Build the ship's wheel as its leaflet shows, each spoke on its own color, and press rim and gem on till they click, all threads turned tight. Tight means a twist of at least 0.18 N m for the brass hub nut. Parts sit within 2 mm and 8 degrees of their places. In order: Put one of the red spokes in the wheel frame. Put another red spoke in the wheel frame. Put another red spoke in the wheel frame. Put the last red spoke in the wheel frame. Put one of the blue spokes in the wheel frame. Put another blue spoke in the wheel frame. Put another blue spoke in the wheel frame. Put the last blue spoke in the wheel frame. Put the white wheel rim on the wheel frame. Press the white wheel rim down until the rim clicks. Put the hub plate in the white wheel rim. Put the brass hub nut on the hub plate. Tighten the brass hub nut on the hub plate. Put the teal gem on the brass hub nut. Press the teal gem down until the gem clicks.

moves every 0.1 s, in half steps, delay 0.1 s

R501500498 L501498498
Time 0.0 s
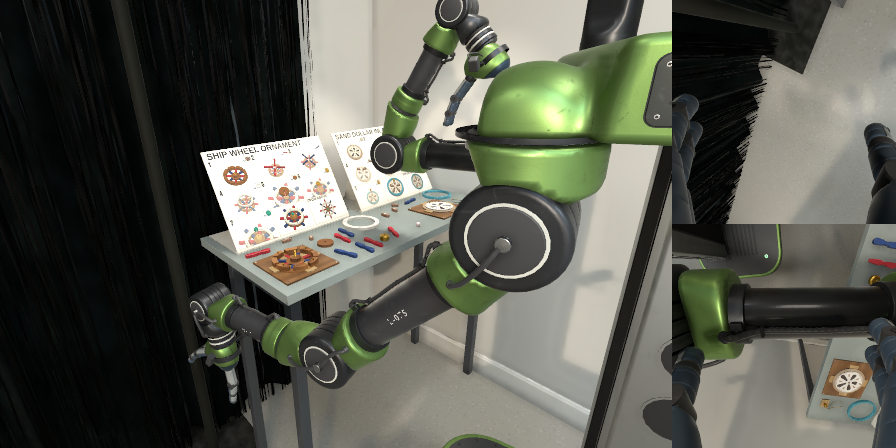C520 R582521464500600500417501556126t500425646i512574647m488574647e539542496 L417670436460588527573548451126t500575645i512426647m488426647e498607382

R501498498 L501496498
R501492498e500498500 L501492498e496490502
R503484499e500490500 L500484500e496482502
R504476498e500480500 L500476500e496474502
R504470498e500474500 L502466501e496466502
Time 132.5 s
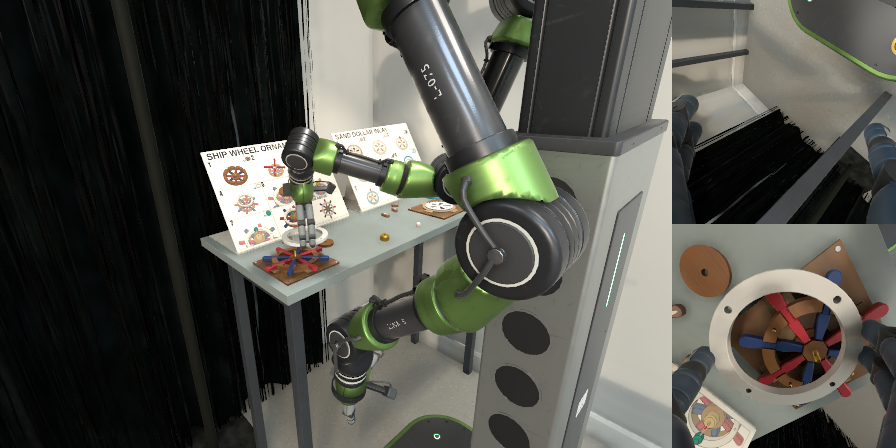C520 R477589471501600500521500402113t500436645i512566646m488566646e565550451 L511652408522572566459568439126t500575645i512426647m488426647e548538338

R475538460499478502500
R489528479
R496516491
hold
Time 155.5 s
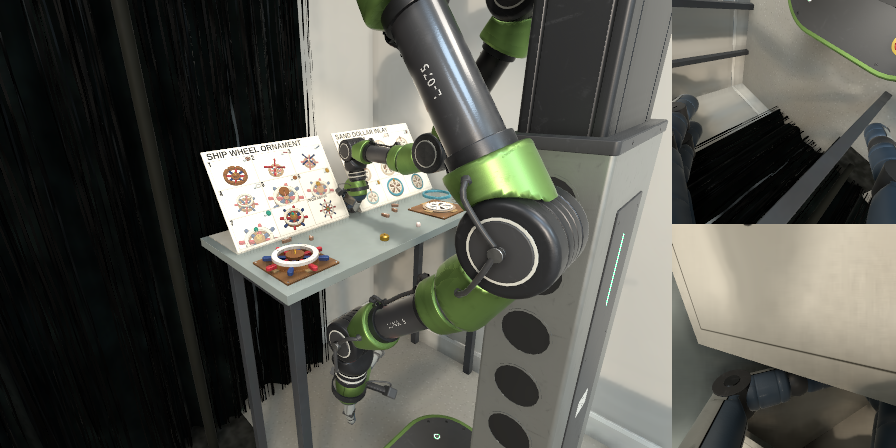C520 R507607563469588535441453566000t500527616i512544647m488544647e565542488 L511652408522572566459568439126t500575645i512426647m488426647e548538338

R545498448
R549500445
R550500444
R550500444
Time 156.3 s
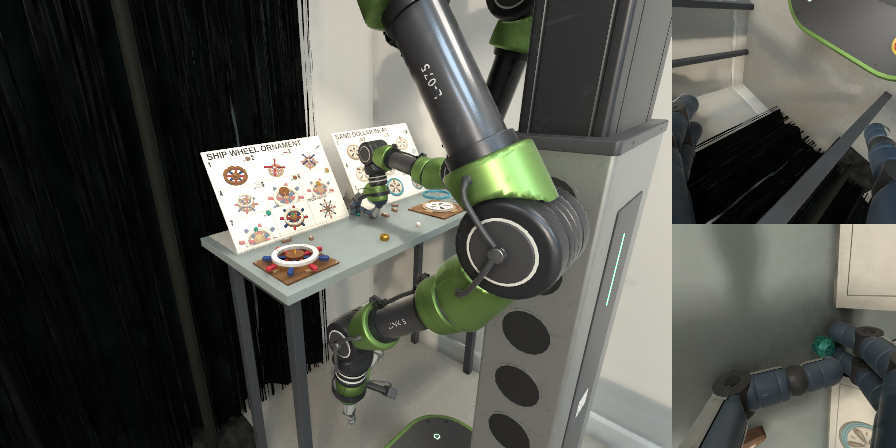C520 R522607546468588535441453566000t500527616i512544647m488544647e579551469 L511652408522572566459568439126t500575645i512426647m488426647e548538338

R532498466
R525498473
R515500483
R508500491
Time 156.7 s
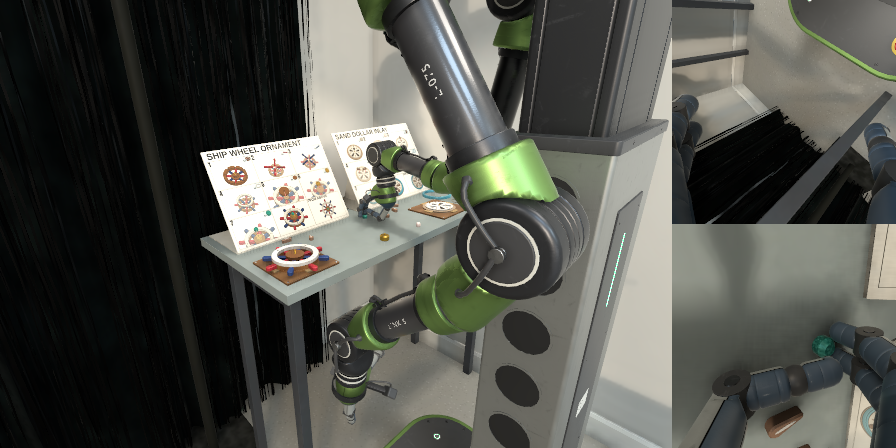C520 R527607540468588535441453566000t500527616i512544647m488544647e584553463 L511652408522572566459568439126t500575645i512426647m488426647e548538338

hold
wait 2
R500498500 L500498500
R500492500e499492502 L500492500e500492500
R500478500e500478500 L501478498e500478500
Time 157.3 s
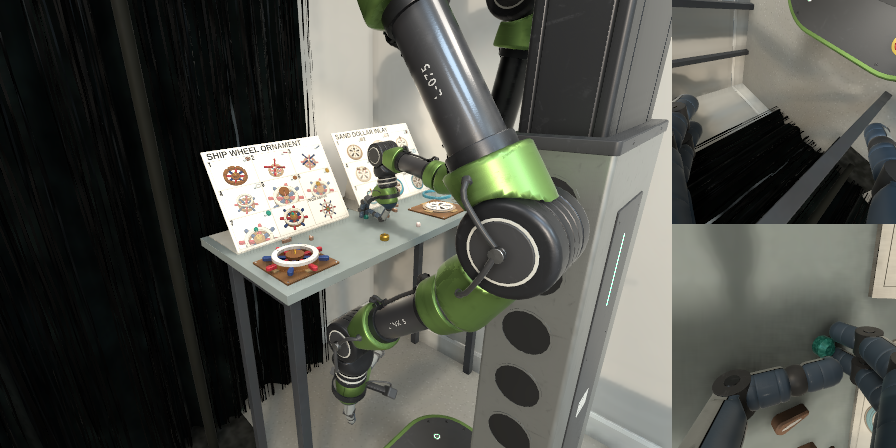C520 R528607539469588535441453566000t500527616i512544647m488544647e585553462 L511651408522572566459568439126t500575645i512426647m488426647e548538338

R501460498e500462500 L501462498e500462500
R501444498e500452500 L501446498e504448498
R501434498e500448500 L500436500e505442496
R501438498e499446502 L500438500e504444498
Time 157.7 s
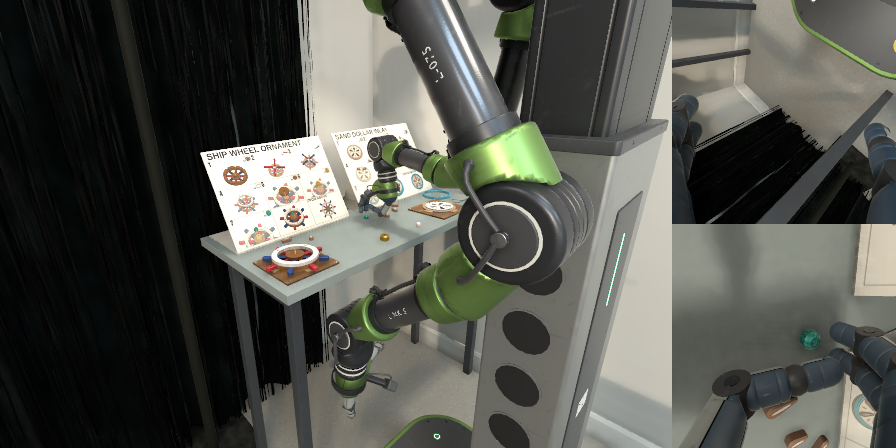C520 R528602539469588535441453566000t500527616i512544647m488544647e585548462 L511646408522572566459568439126t500575645i512426647m488426647e549533337

R500440500e499446502 L500440500e502444497
R500446500e500446500 L500444500e501446498
R500446500e500446500 L500446500e500446500
R501448498e500446500 L501448498e500446500
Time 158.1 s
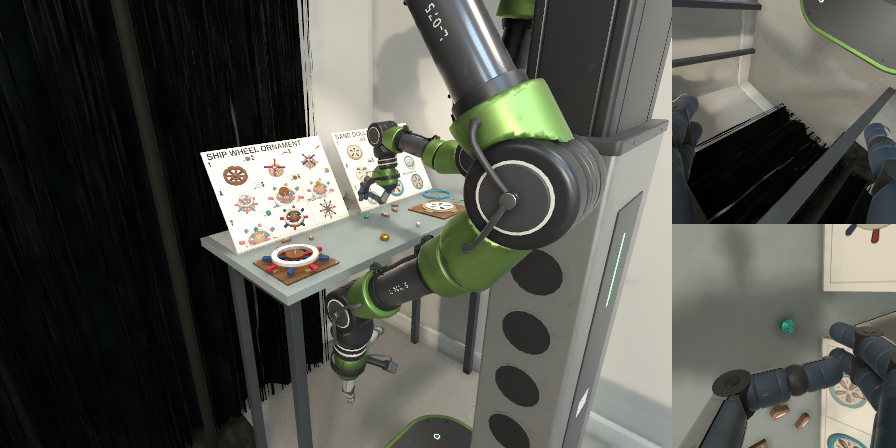C520 R528592539469588535441453566000t500527616i512544647m488544647e585539462 L511636408521572566459568439126t500575645i512426647m488426647e549524337

R501446498e500446500 L501446498e500446500
R501446498e500446500 L501446498e500446500
R501448498e500446500 L500448500e499448502
R501458498e500446500 L500460500e494452506
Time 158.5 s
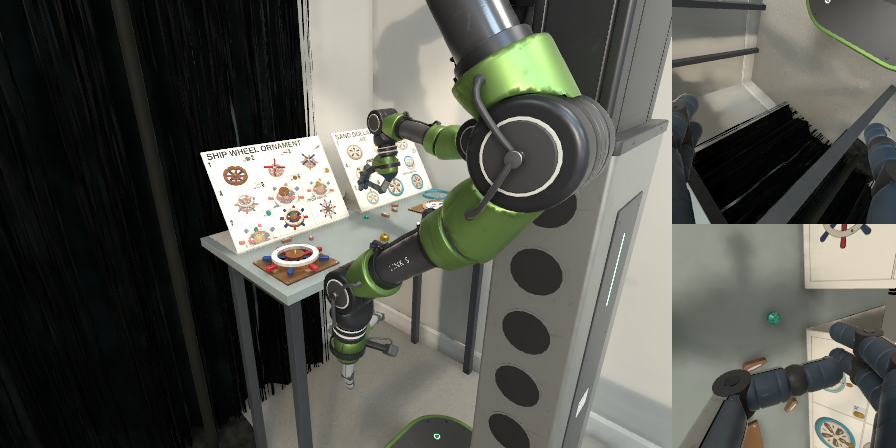C520 R528583539469588535441453566000t500527616i512544647m488544647e585530462 L511627408521572566459568439126t500575645i512426647m488426647e549515337

R501474498e500462500 L500476500e494468506
hold
hold
hold
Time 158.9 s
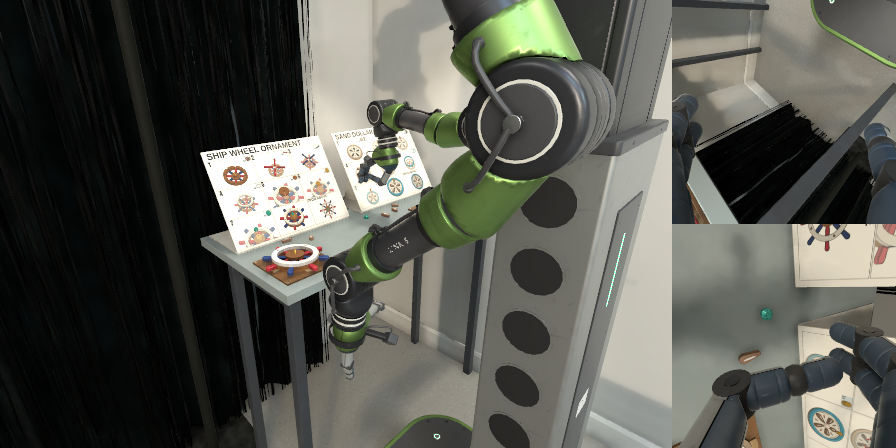C520 R528578539469588535441453566000t500527616i512544647m488544647e585523462 L511622408521572566459568439126t500575645i512426647m488426647e548508338

R502502489499490497500t500492508i500487500m500487500
R503508479496478495500t500457527i500483500m500483500
R507516457493458489500t500452527 L501498498
R508524440490442485500
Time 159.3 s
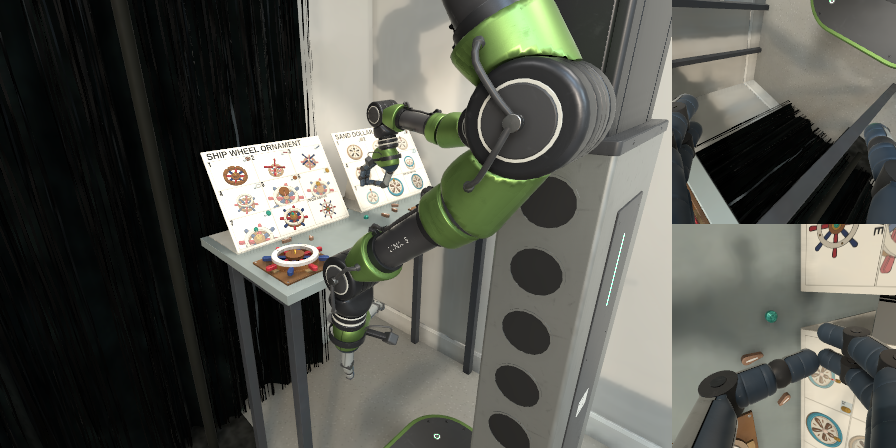C520 R528578537468589531436455562010t500505635i512532647m488532647e585523461 L511622408521572566459568439126t500575645i512426647m488426647e548508338

R510532422490424478500t500477506
R511536411489410472500
R512530402492402467500
R511522399494400464500
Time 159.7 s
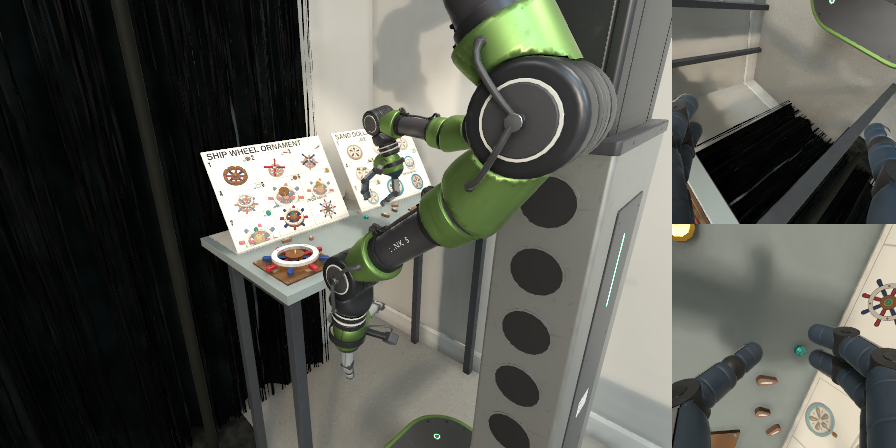C520 R529584524470595511410468529037t500473645i512527647m488527647e586524458 L511621408521572566459568439126t500575645i512426647m488426647e549508338

R511516397499400462500
R509518398501402463500
R511530408505412468500
R508542424506426474500
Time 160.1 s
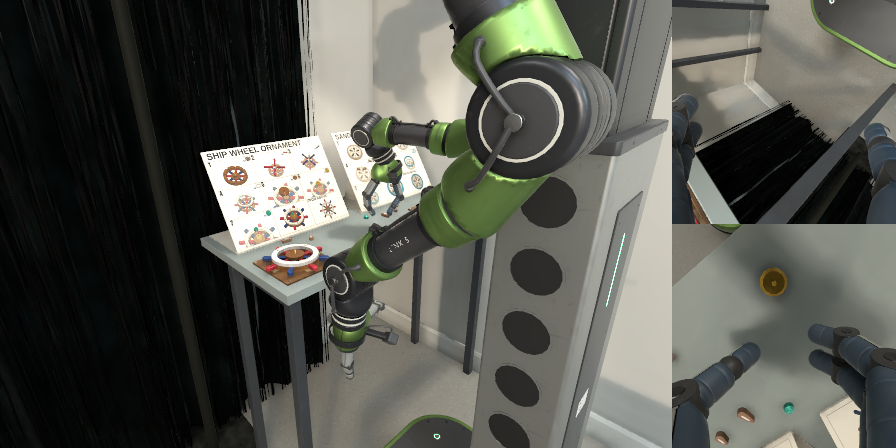C520 R531587507489599498404489474038t500472645i512527647m488527647e589524453 L511621408522572566459568439126t500575645i512426647m488426647e549508338

R508544444506448482500
R504538465504466489500
R503524483
R502512492501492498500
